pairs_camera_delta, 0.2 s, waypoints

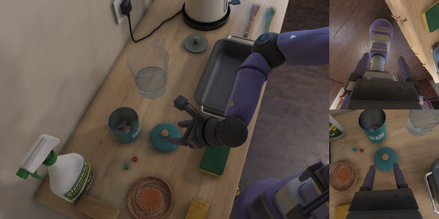R 35 60 728, -60 7 80, 47 -78 41, 42. L 290 163 526, 5 49 87, -39 -79 47, 68. Camera 755, -5 -49 -87

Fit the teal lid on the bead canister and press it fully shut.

R: position x=+0 y=+5 z=+9 | L: position x=+1 y=+5 z=+9
